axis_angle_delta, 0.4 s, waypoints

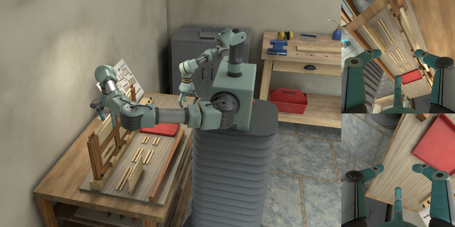R 324 -353 976, 0 0 -100, 100 1 0, 72, tips 0 -44 147, 38 22 146, -38 22 147. L 566 172 1155, -1 0 -100, 100 1 -1, 84, tips 0 50 147, 43 -25 147, -44 -26 147. Base. Camera -71 1362 2012, 24 -81 -53, -96 -27 -3

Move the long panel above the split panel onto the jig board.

right position: 0.0 0.0 0.0; rotation: -1.00 0.06 -0.04 0.1; gripper: 7.1; thumb: 0.0 0.0 0.1; index: 0.0 0.0 0.0; middle: 0.0 -0.1 0.0
left position: 5.3 -0.4 -0.5; rotation: 0.04 -1.00 0.00 0.7; gripper: 8.5; thumb: 0.0 0.0 0.0; index: 0.0 0.0 0.0; middle: 0.0 0.0 0.0
base: 0.0 0.0 0.0
